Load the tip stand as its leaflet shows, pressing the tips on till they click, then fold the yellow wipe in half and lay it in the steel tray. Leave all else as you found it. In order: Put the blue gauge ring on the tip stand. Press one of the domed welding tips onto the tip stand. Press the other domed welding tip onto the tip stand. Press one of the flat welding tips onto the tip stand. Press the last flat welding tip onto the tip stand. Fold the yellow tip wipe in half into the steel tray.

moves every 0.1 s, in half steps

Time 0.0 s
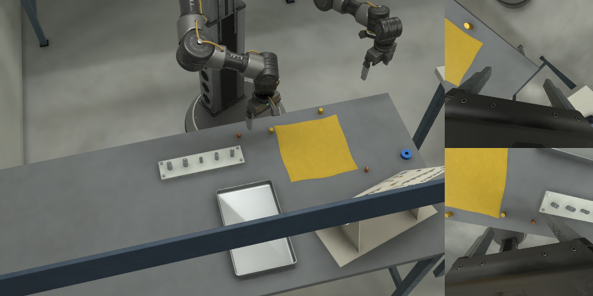C557 R520884533500600500421500439110e465790530 L629881586500600500579500561110e588841649

hold
hold
L500496492498504498500
L501492480496508494500
L501488466494514488500
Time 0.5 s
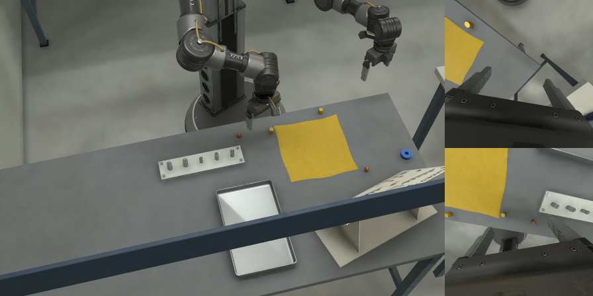C557 R520884533500600500421500439110e465790530 L629880583502600498582499558110e588841648

L501484454492520484500
L498480442491528480500
L494478432489534478500
L486476424487540474500
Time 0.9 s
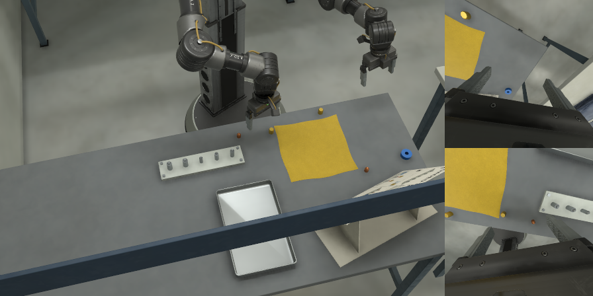C557 R520884533500600500421500439110e465790530 L628876571516598490591490541110e591838646

L480474417487544472500
L472478415487550470500
L464482415487556470500
L456490419491560470500
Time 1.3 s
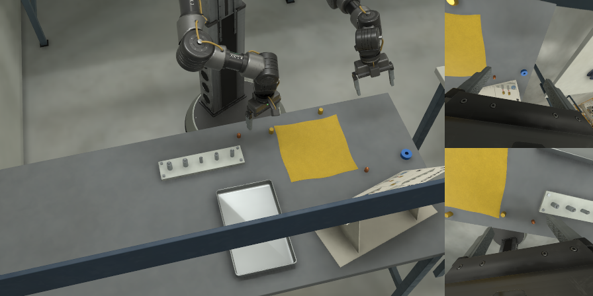C557 R520884533500600500421500439110e465790530 L622872555529592474596472509110e596834643

L450500427493562470500
L448516437493564474500e532470489
L449538455492562484500e542466493
L451542467496560492500e546460491
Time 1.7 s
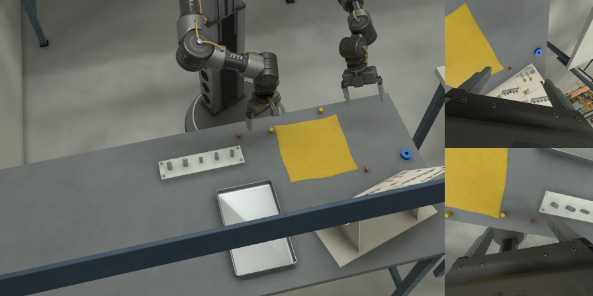C557 R520884533500600500421500439110e465790530 L612876543529586458586457472110e602828641

L451540479500560496500e542456487
L452536493504560496500e538452485
L466542515510556498500e540448489
L481550537516550500500e538448489
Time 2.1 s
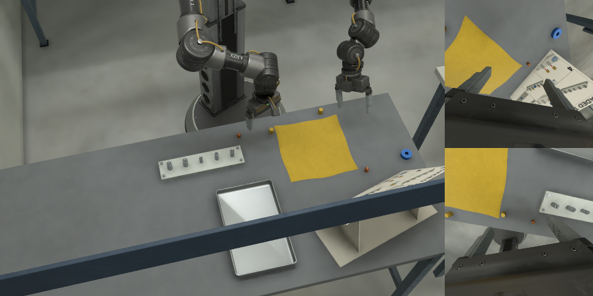C557 R520884533500600500421500439110e465790530 L604884543514587453567456440110e610819638

L502554558524544501500e536450491
L520554575528538503500e536450493
L536546583532530503500e532452495
L548538589532522503500e530454497
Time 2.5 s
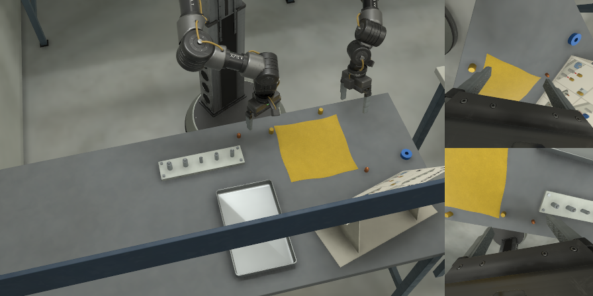C557 R520884533500600500421500439110e465790530 L609895557504595468550470419110e617809637

L555530592532516503500e526456497
L559520592532510503500e524458499
L560512586530504503500e520464499
L556506578526502503500e518470501
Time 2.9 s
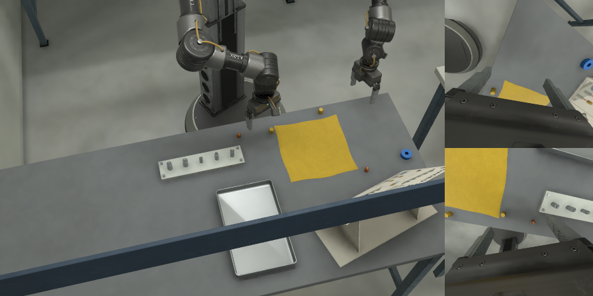C557 R520884533500600500421500439110e465790530 L620899575501599487545488412110e622801637

L550502567522500503500e514476498
L542498555518498501500e512478502
L531496541514498500500e506484498
L519496527510500500500
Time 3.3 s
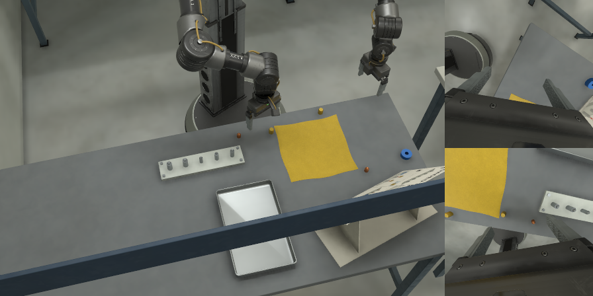C557 R520884533500600500421500439110e465790530 L628898585500600499546499411110e625797638

hold
hold
hold
hold
hold
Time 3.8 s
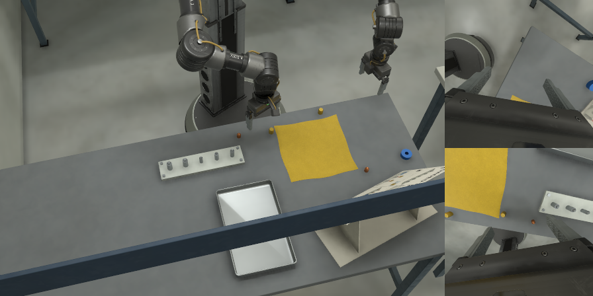C557 R520884533500600500421500439110e465790530 L629898586500600500546500411110e625797637

B501500495
B502500487
L500500500 B504500478
L498500498 B506500469
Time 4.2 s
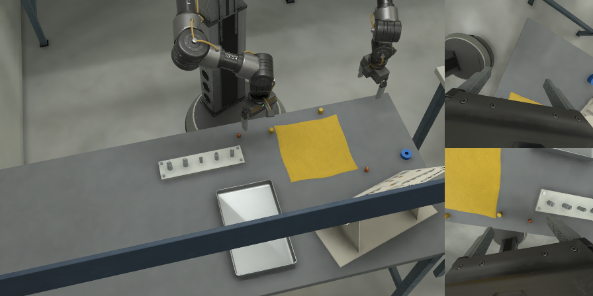C557 R515884532500600500418500443110e461790530 L626898580500600500542500409110e624797633

R496500498 B508500460
B509500452
B510500446
L498498500 B511499438
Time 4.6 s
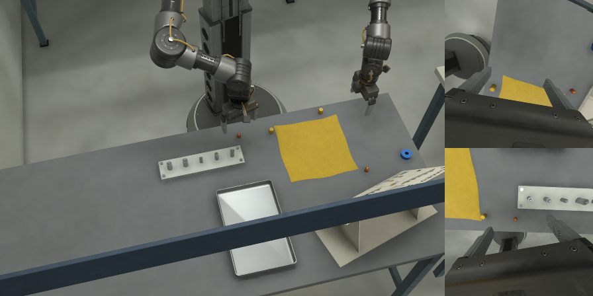C557 R496884527500600500411500455110e444790534 L613898559500600500528500404110e619797614

R498500502 B512499433
L496498498 B514499428
B515499423
B515499419
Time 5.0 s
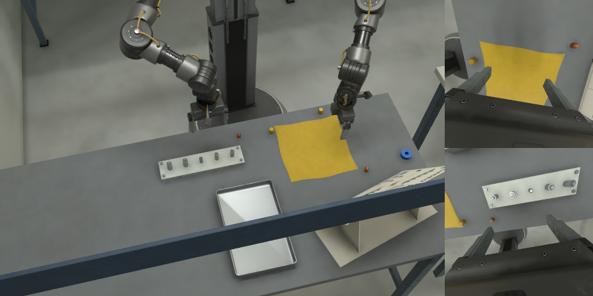C557 R472884526500600500404500472110e419790543 L592898536500600500510500401110e607797585

R498500500 B515499416
B516499415
B517499413
B516499413
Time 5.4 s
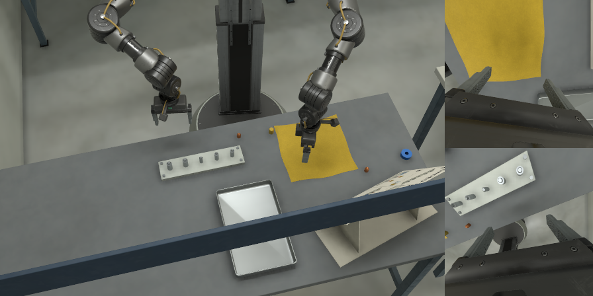C557 R439884532500600500400500496110e393790560 L558898511500600500486500401110e585797556

B516499414
B516499416
B515499420
B514499423
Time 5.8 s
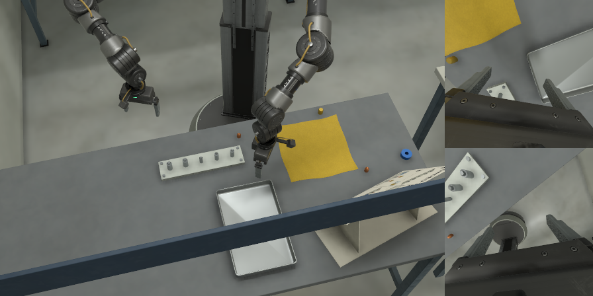C557 R407884546500600500403500523110e371790584 L516898495500600500460500408110e557797533

B513499428
B513499433
L502500500 B511499440
B510499447
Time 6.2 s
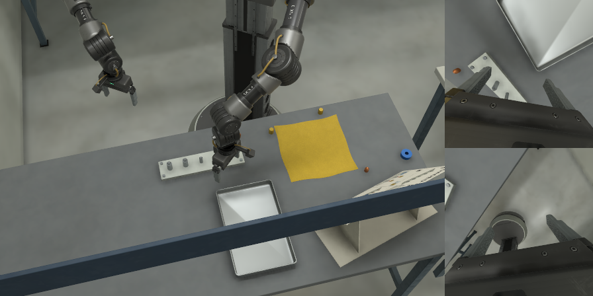C557 R387884562500600500409500541110e359790606 L484898490500600500443500418110e531797520

B509499454
R502498500 B508499462
R502500498 B506499471
L504500500 B504499479
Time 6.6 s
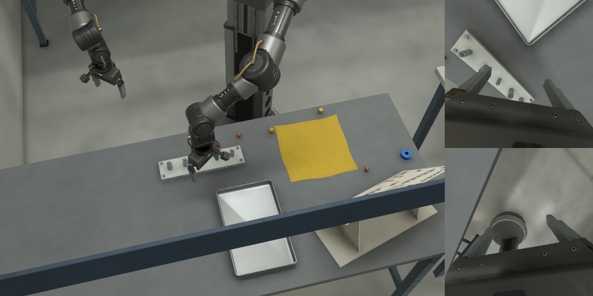C557 R378884570500600500413500550110e354790620 L468898490500600500436500423110e514797514

B502499487
R504498498
hold
hold
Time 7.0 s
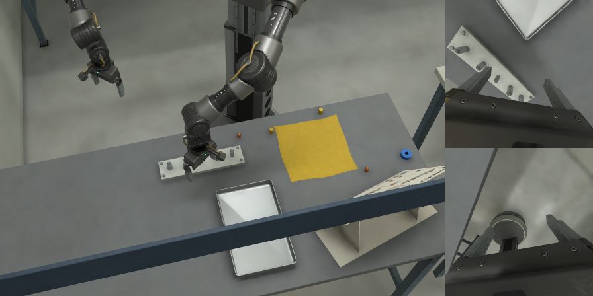C557 R376884572500600500414500552110e353790622 L465898491500600500434500425110e512797513

hold
L500500500
hold
hold
hold
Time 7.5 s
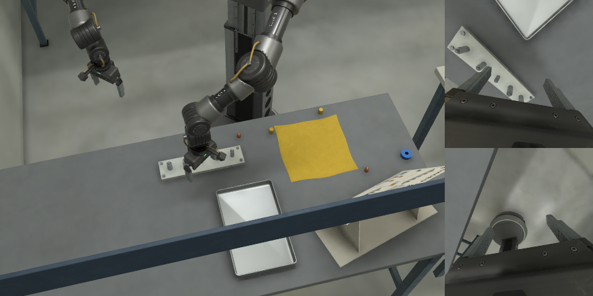C557 R376884572500600500414500552110e353790622 L465898491500600500434500425110e512797513

L528500505500500500460
L558502508500500500460
L592502513500500500460
L610504515
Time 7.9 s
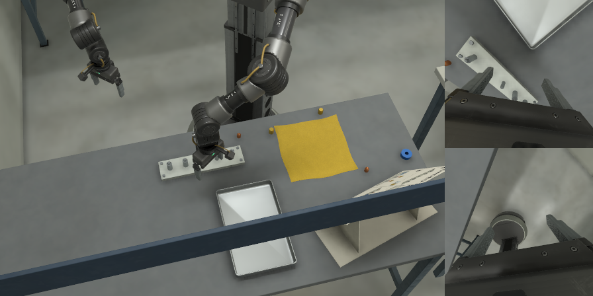C557 R376884572500600500414500552110e353790622 L474899492500600500434500425096e523796509

L622504519502500500466
L624504519
L620504519
L620504519500500500500e614486499
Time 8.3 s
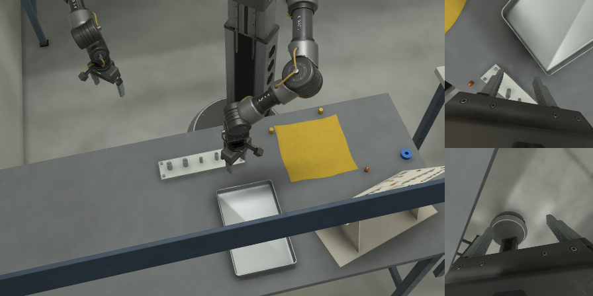C557 R376884572500600500414500552110e353790622 L498899495500600500434500425062e548795506

L622504517
L622502517
L622504517
L624504519
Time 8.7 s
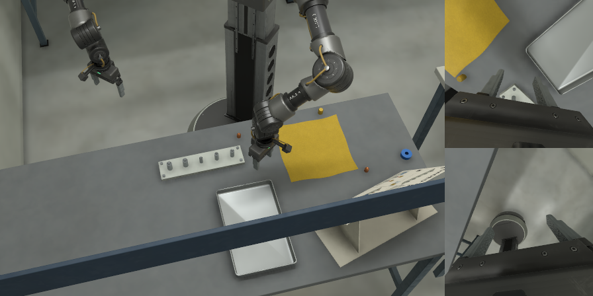C557 R376884572500600500414500552110e353790622 L522900499500600500434500425062e570792508

L622504519
L622504517
L620504517
L620504517e589476543
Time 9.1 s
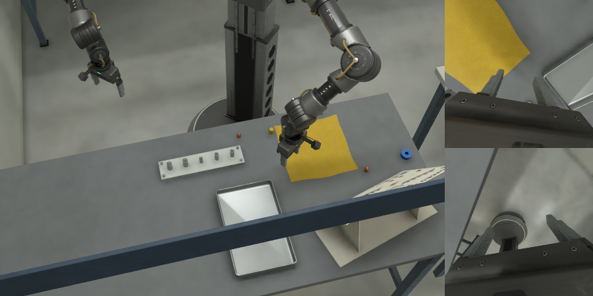C557 R376884572500600500414500552110e353790622 L547901502500600500434500425062e590789515

L620502517e583472544
L620502519
L624504519
L622504517
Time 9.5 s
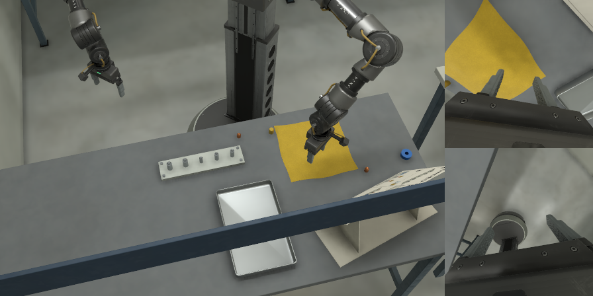C557 R376884572500600500414500552110e353790622 L567901505500600500434500425062e606784524

L620502517
L620502517
L622504517
L622504517
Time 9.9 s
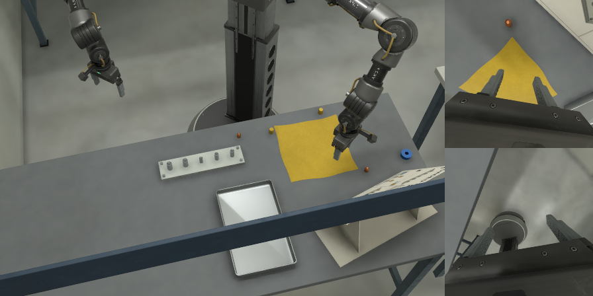C557 R376884572500600500414500552110e353790622 L594902509500600500434500425062e617780534

L622504519
L620502519
L622502517
L620502517
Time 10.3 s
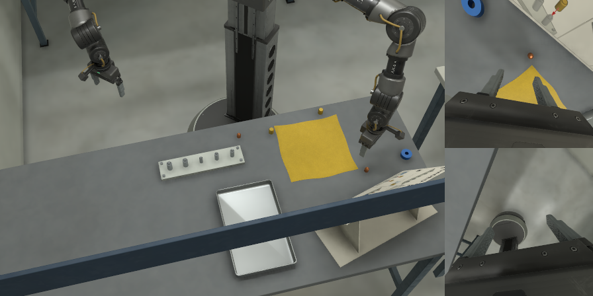C557 R376884572500600500414500552110e353790622 L615903512500600500434500425062e623777541

L622502517
L620504517
L618508517
L608516515
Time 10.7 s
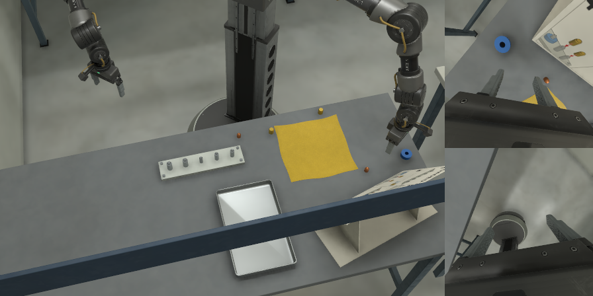C557 R376884572500600500414500552110e353790622 L643904516500600500434500425062e624779542

L588528512
L566536510
L538538505
L518530503
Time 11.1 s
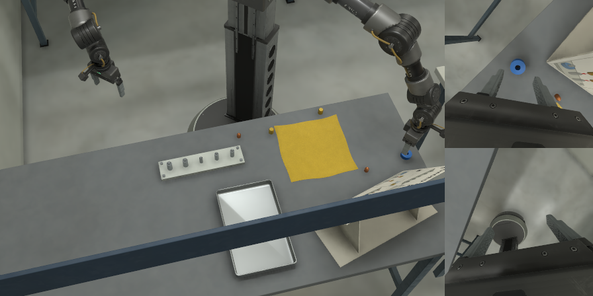C557 R376884572500600500414500552110e353790622 L657910518500600500434500425062e621791542

L504518502
hold
hold
hold
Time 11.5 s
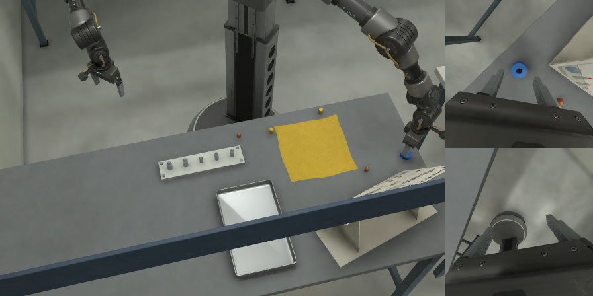C557 R376884572500600500414500552110e353790622 L657913518500600500434500425062e620794542

L498514500
L498532502
L496546502
L500548500
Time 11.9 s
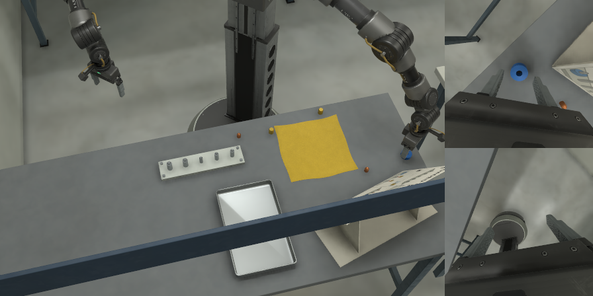C557 R376884572500600500414500552110e353790622 L657918518500600500434500425062e618801543

L500538500
L500526500
L500512500
hold
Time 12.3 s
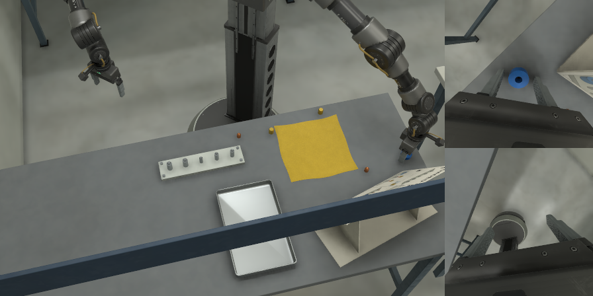C557 R376884572500600500414500552110e353790622 L657924518500600500434500425062e615810546

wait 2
L500500500500500500460
L500500500500500500460
L500500500500500500460
hold
